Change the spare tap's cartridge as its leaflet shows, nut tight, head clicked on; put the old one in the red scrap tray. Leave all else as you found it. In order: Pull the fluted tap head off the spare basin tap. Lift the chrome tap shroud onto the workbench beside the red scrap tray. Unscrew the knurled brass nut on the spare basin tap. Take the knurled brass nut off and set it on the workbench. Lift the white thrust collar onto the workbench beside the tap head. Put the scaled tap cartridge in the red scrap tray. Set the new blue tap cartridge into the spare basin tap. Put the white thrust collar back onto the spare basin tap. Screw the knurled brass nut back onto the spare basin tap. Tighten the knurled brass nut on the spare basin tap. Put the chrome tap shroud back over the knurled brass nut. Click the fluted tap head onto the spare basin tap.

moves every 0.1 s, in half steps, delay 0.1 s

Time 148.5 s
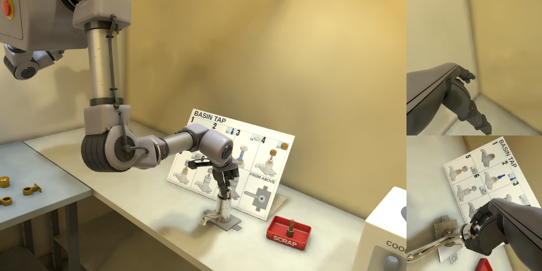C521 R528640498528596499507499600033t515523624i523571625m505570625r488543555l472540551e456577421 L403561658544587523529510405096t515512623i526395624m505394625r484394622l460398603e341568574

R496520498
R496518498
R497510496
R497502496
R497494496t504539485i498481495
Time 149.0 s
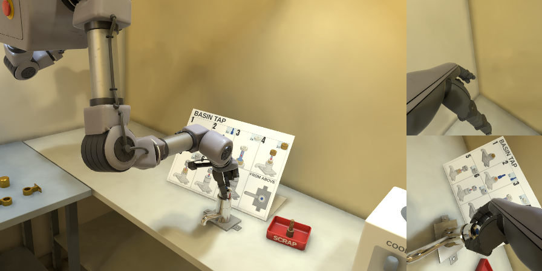C521 R528640498528596499507499600033t515522624i523571625m505570624r488543555l472540551e456577421 L403561658544587523529510405096t515512623i526395624m505394625r484394622l460398603e341568574

R496488498
R498488499
hold
hold
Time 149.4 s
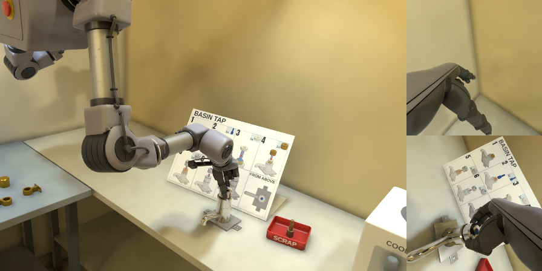C521 R528640498527596498507500600033t514523624i523572625m505571625r488543555l472540551e457577421 L403561658544587523529510405096t515512623i526395624m505394625r484394622l460398603e341568574

R498494499t502520495i499489498m500489497
R498498499t500499500i500499500m500499500
R498500499i500501500m500501500
hold
Rt500500499i500501500m500501500
Ri500501500
Rt500496500i500504500m500504500r500500501
Rt501491500i501508499m500508499r500498505l500499504
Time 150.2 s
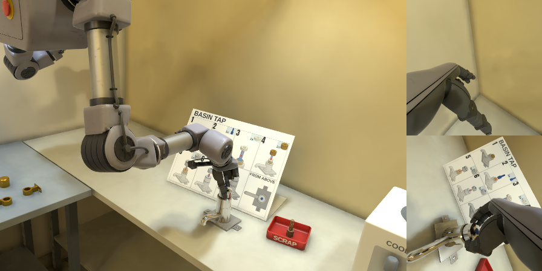C521 R528640498528596499507500600039t514520624i523574626m505574626r488543555l472540551e457577421 L403561658544587523529510405096t515512623i526395624m505394625r484394622l460398603e341568574

Rt501490501i501510500m500511499r500497506
Rt500491500i501510500m500510499r500497507l500499505
Rt500495500i500505500m500505500r500499505l500499504
Ri500501500m500501500r500500504l500499504
